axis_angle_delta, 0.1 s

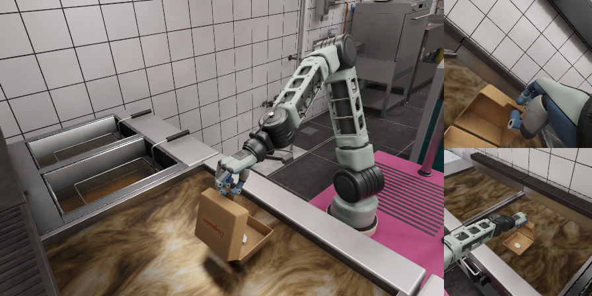R 838 -128 175, 51 1 -86, 86 -6 50, 6, tips 14 26 90, 15 53 92, 6 36 62, -8 34 54, -18 33 49. Camera 1174 307 617, -53 -69 -49, -77 63 -6

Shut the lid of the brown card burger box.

position: -0.3 0.0 0.9; rotation: -0.18 0.98 0.00 1.8; gripper: 0.9; thumb: 0.0 -0.2 0.0; index: -0.1 0.3 0.0; middle: 0.0 0.0 0.0; ring: 0.0 0.0 0.1; little: 0.0 0.0 0.1
